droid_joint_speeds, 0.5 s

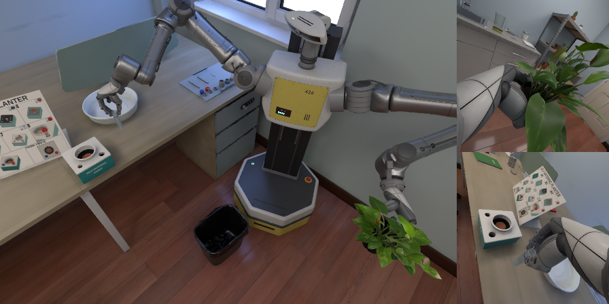R joints 23 130 -45 115 78 -58 95, 422 -717 964, 0 0 -100, 31 -95 0, 13, tips 16 34 134, 25 63 136, 7 63 135, -11 47 60. L joints 100 94 -98 133 -152 61 -10, 619 333 982, 78 -45 -43, -50 -87 0, 72, tips 12 -8 134, 25 -100 137, 8 -92 135, -11 -47 60. Torso joints 556. Base. Camera 1054 28 1681, -62 -22 -75, -35 94 1

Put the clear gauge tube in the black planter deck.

[0.00, 0.00, 0.00, 0.00, 0.00, 0.00, 0.00, 1.00, 0.000, 0.000, 0.000, 0.000, 0.000, 0.000, 0.000, 0.000, 0.000, 0.000, 0.000, 0.000, 0.00, 0.00, 0.00, 0.00, 0.00, 0.01, 0.00, 0.46, 0.000, -0.002, 0.000, 0.000, 0.000, 0.000, 0.000, 0.000, 0.000, 0.000, 0.000, 0.000, 0.000, -0.001, -0.007, 0.020]
